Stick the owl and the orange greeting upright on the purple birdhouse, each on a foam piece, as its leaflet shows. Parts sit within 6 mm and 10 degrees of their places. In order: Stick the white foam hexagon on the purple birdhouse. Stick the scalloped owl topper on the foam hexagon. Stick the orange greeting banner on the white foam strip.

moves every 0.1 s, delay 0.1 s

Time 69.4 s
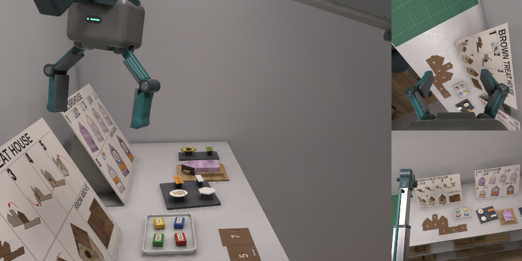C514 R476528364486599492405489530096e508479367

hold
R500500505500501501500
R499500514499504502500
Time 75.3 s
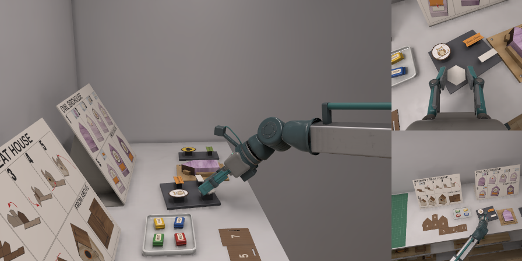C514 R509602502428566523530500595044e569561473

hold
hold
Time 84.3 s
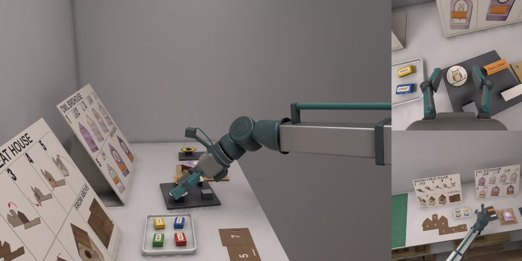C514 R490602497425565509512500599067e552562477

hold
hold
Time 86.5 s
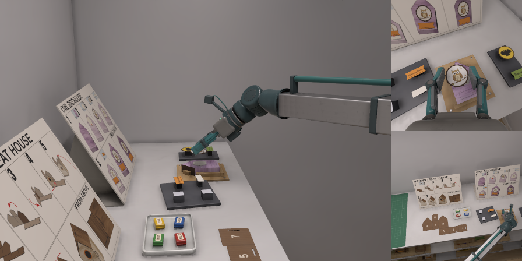C514 R503590553427565519525500597053e561552523

R501508505
R501505502
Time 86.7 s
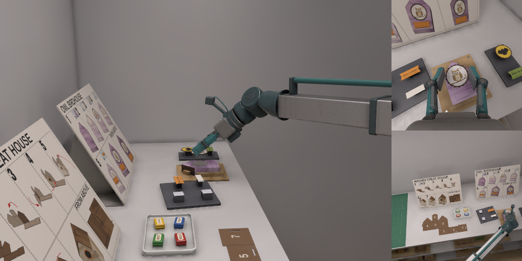C514 R503592555427565519526500597053e561553525

hold
hold
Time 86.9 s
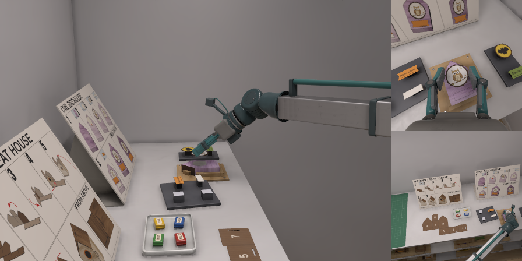C514 R503593555427565520526500597053e561554525

hold
R500507500
R500514500
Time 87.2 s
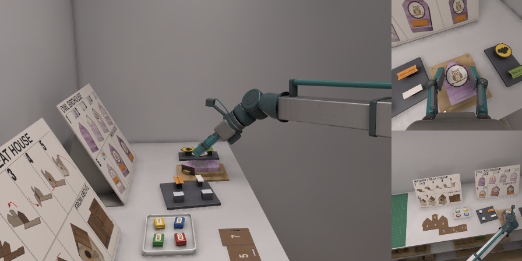C514 R503593555427565520526500597053e561554525

R500519500
R500518500
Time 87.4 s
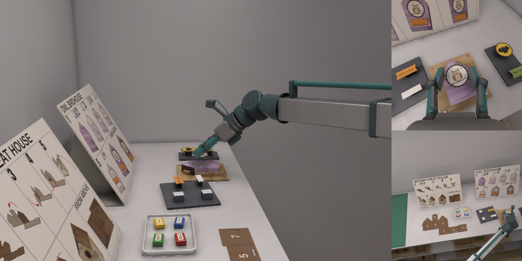C514 R503595555427565520526500597053e561556525

R500514500
R500510500500500500508
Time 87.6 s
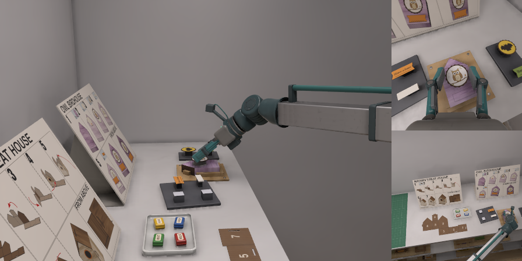C514 R503598555427565520526500597053e561559525

hold
R500503500
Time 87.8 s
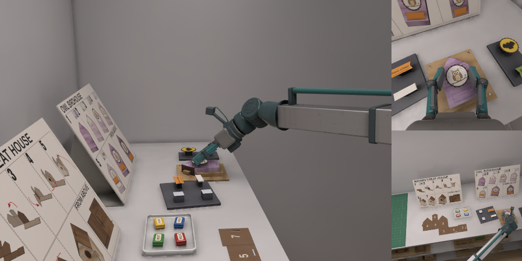C514 R503600555427565520526500597053e561560525

hold
hold
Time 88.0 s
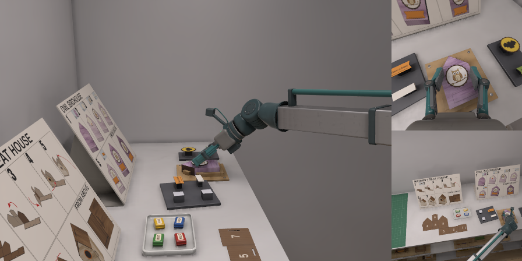C514 R503600555427565520526500597061e561561525

hold
R500497500
R500493500500500500477
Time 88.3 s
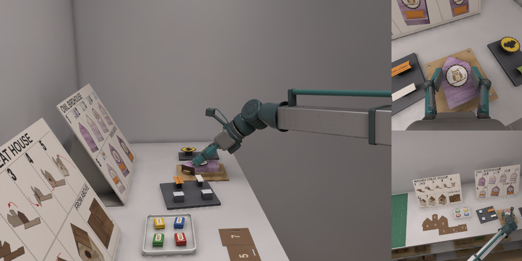C514 R503601555427565520526500597061e561561525

R501492499
R502494499
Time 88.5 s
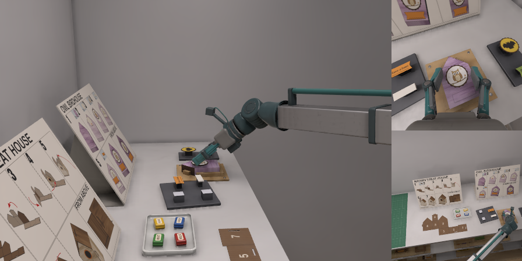C514 R503599555427565520526500597060e561560525

hold
R501498500
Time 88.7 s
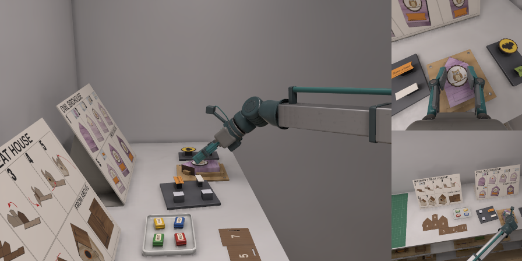C514 R504598555427565520526500597039e561559525

R500499500500500500476
hold
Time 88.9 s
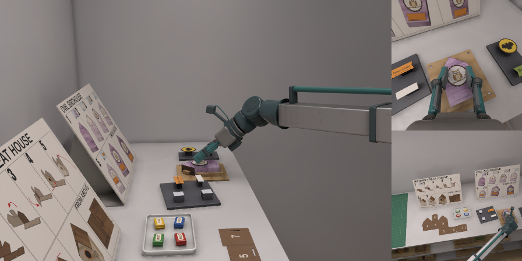C514 R504598555427565520526500597037e561559525

hold
hold
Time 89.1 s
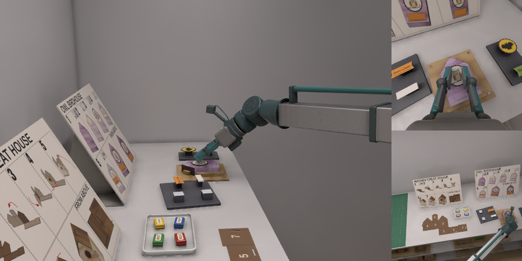C514 R504598555427565520526500597015e561559525

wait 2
R500501500
R500504500
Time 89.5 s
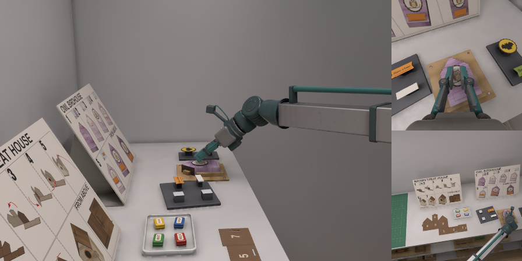C514 R504598555427565520526500597014e561559525

R500506500
R500507500
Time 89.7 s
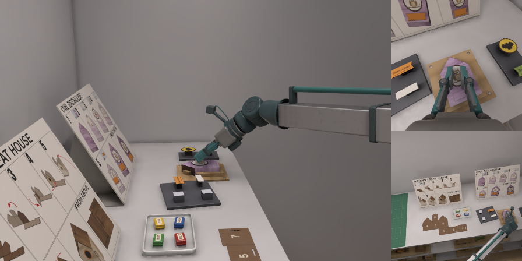C514 R504599555427565520526500597014e561559525

hold
hold
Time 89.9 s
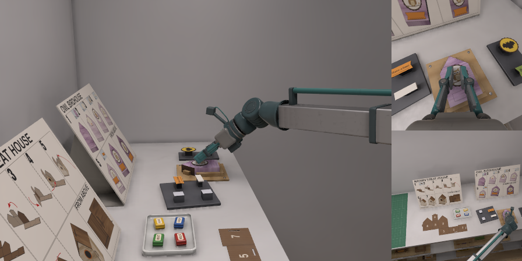C514 R504599555427565520526500597014e561560525

R500498500500499500500
R500492498500497500536
R500482491500494500500
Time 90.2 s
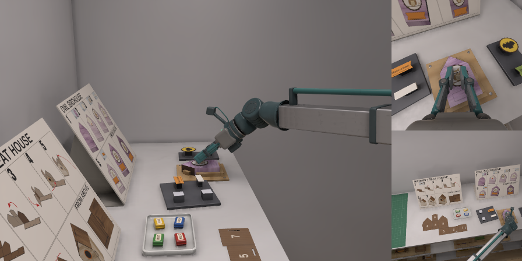C514 R504599555427565520526500597014e561560525

R500474482500490500540
R499474467500485500540
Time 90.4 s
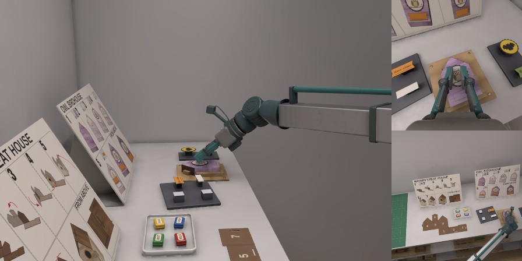C514 R504598554426565518523500597019e562558525

R498479453500482499532
R498487443500479499500
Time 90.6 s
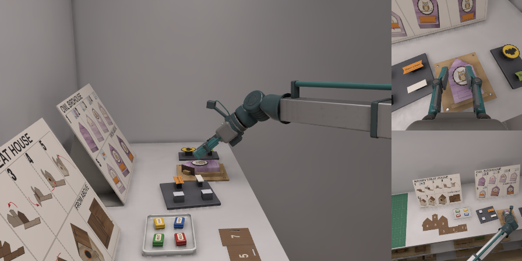C514 R504593550425565513517500599044e562554524

R498494440500479500500
R498501447499479500500
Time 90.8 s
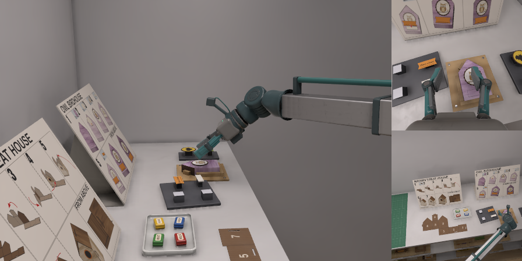C514 R504590542425566505506499600063e562552520

R498506457499481500500
R499510472499485500500
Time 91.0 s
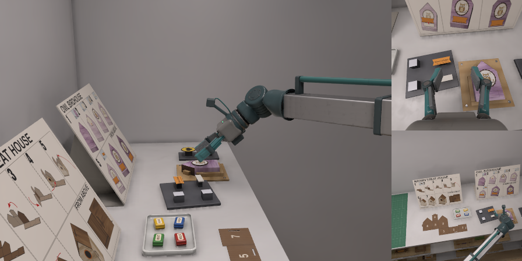C514 R503590532425566496494499600063e563551516

R500512484500489500500
R500510493
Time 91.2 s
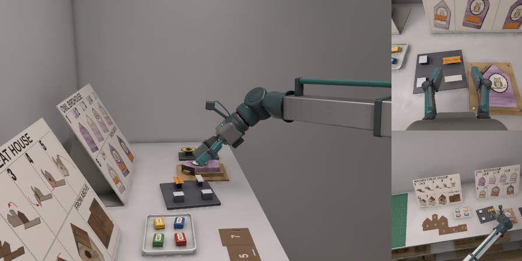C514 R503591527425566488485500599063e562552514

R500508497
hold
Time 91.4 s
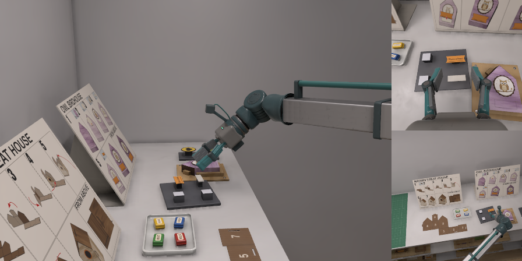C514 R503593525426566485480500598063e562554515

hold
hold
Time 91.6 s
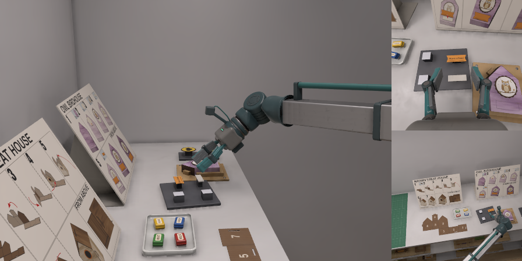C514 R503594525426566485479500598063e562555515

hold
R501508500500499500500
R502515501
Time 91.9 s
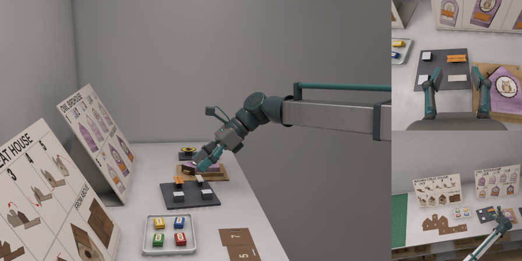C514 R503594525426566485479500598063e562555515

R502519501
R501518501499500500490
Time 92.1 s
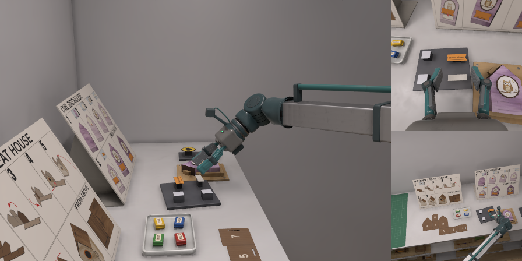C514 R503596525426566484479500598063e562557515

R500514500
R500511500
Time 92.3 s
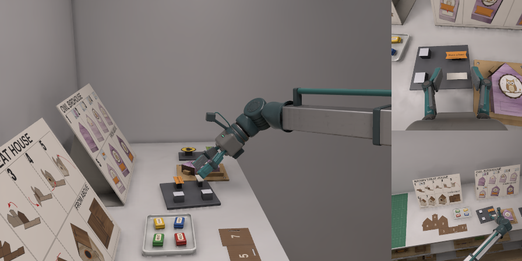C514 R504599525426566484478500598063e562559515

R500507502
R500503503
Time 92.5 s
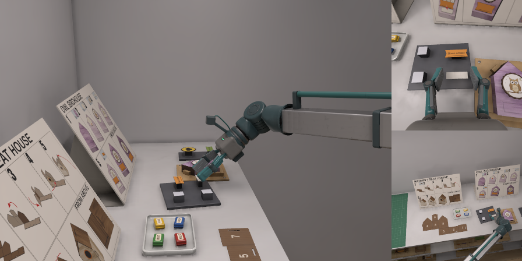C514 R504601525426565483479501598054e562561515

hold
R499500502501500500496
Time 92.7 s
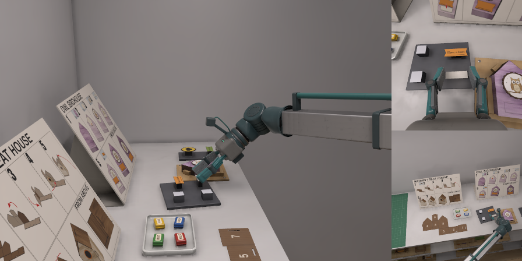C514 R504602525426565483479501598053e562562516

hold
hold
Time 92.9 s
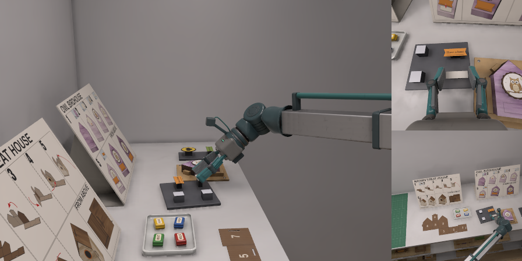C514 R504602526426566484479500598049e562562516

R500500500
hold
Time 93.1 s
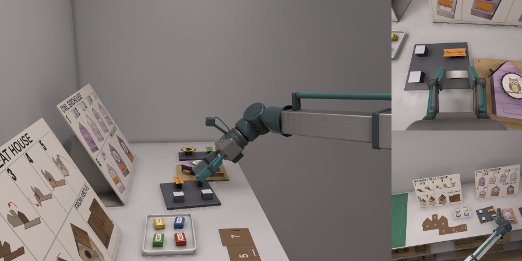C514 R503602526426566484479500598049e562562516

hold
R501494501
R501487502
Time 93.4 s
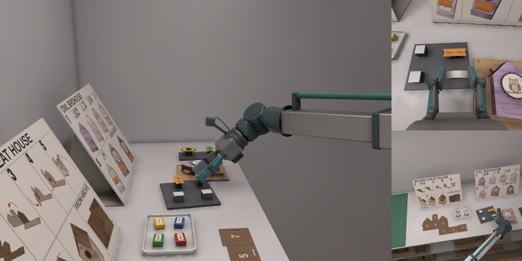C514 R503602526426566484479500598049e562562516

R503478509499501500500
R506473518499503500500
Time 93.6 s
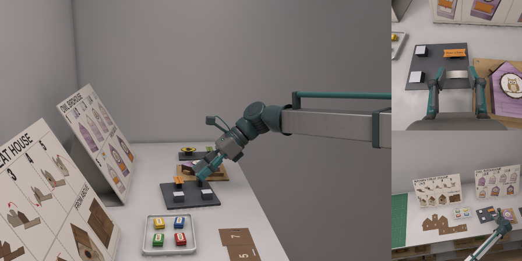C514 R504601526426566484479500598049e562561516

R512473534500504500500
R517477547500505500500
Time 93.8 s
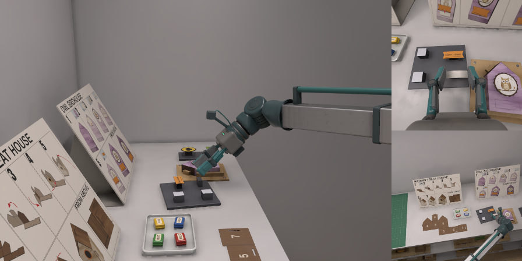C514 R504597528426566484480500598049e562557518

R520484556500505500500
R521492559500506500500
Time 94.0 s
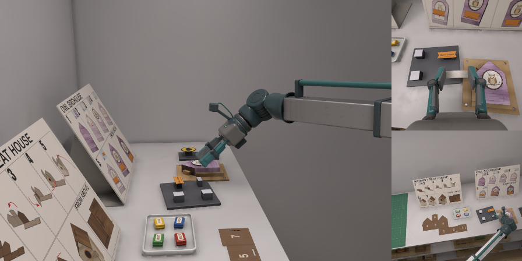C514 R506592535426566486482500598049e564553523

R519499553500506500500
R516504543500505500500
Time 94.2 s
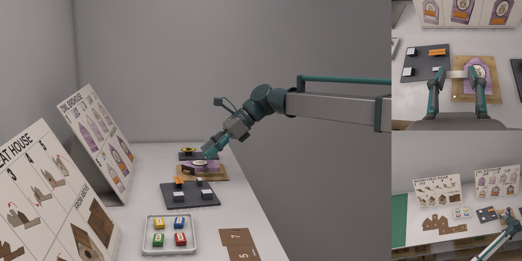C514 R510590544425566488485500599049e567552531

R510508529500504500500
R506510517500503500500
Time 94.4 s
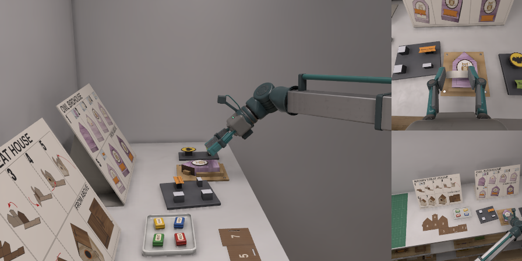C514 R513591552425566491488500599049e570552537

R503510508
R501508503
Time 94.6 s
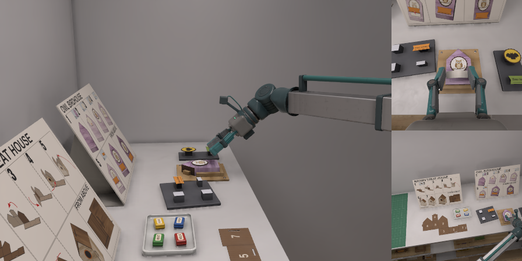C514 R514592556425566492490500599049e571553540

hold
hold
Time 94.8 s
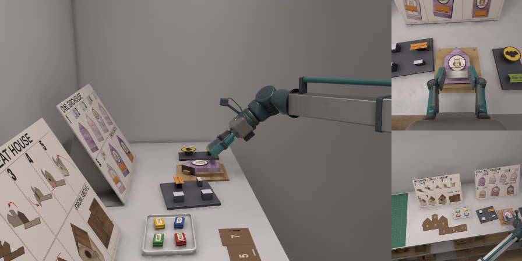C514 R514594556425566493491500600049e571555540

hold
hold
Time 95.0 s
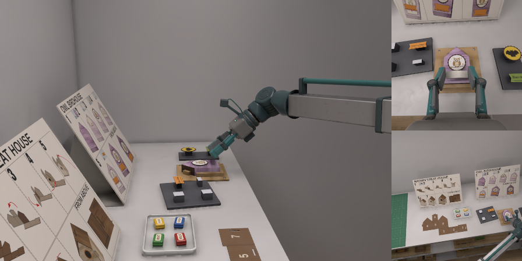C514 R514594557425566493491500600049e571555540

R501506499
R501512499
R501517499500501500500
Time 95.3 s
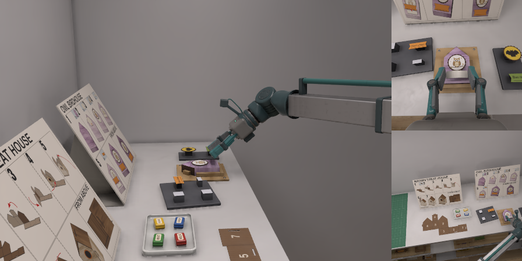C514 R514594556425566493491500600049e571555540

R500516500
R500513500
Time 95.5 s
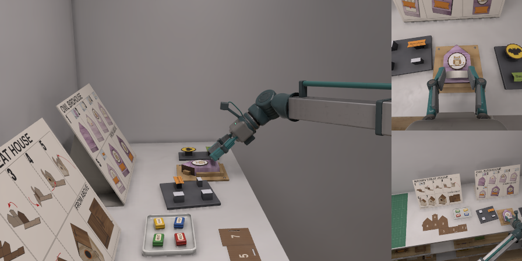C514 R514597556425566493491500600049e571558540

R500509500500500500509
hold
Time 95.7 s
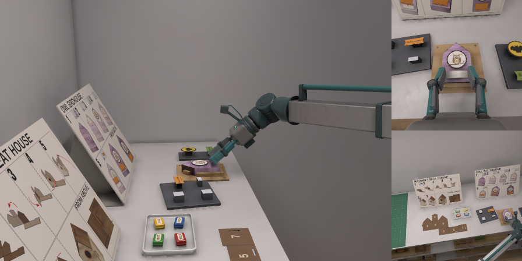C514 R514599556425566493492500600049e571560540

hold
hold
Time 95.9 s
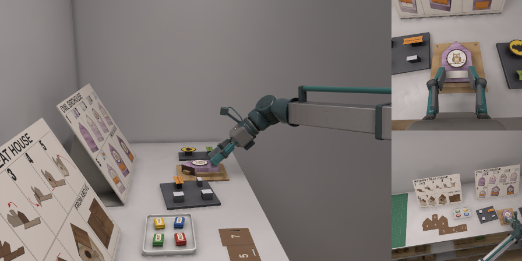C514 R514601556425566493491500600053e571561540

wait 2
R500497500
R500494500500500500478
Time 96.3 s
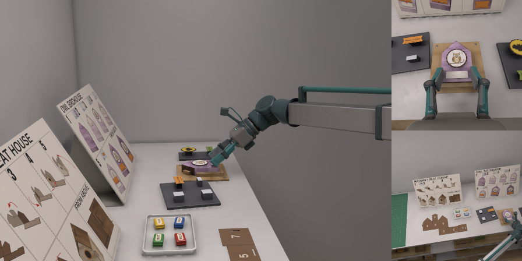C514 R514601556425566493491500600058e571561540

R500493500
R500494500
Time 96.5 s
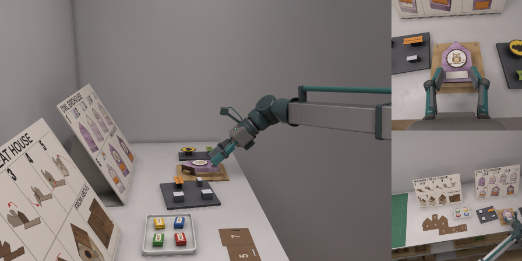C514 R514600556425566493491500600058e571560540

hold
hold
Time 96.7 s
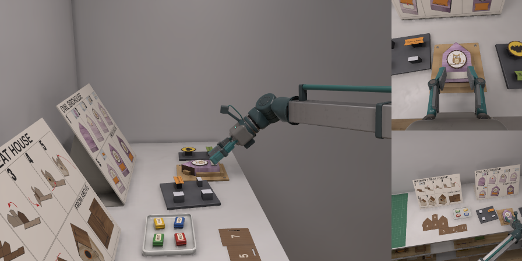C514 R514599556425566493491500600040e571560540

R500499500500500500478
hold
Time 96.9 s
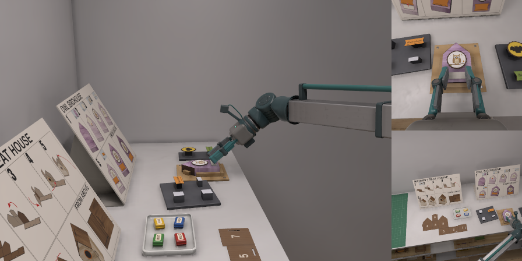C514 R514599556425566493491500600036e571559540

hold
hold
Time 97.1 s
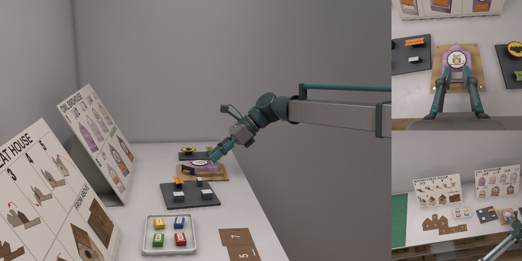C514 R514599556425566493491500600019e571559540

R500501500
R500503500
